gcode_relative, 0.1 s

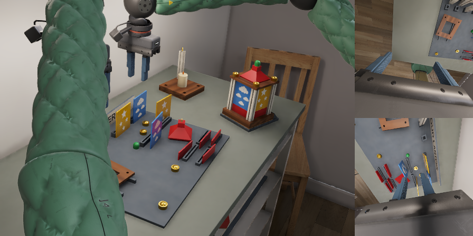R 858 -50 233, 0 -1 -100, 100 5 0, 35. L 687 363 340, 0 0 -100, 0 -100 0, 110. Base. Camera 216 852 709, 42 -77 -48, -85 -52 8

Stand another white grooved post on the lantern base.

T1 G91 G1 X4.9 Y23.0 Z-3.5 A0.3 B0.1 C0.4 S34.6
T2 G91 G1 X0.4 Y0.3 Z-0.3
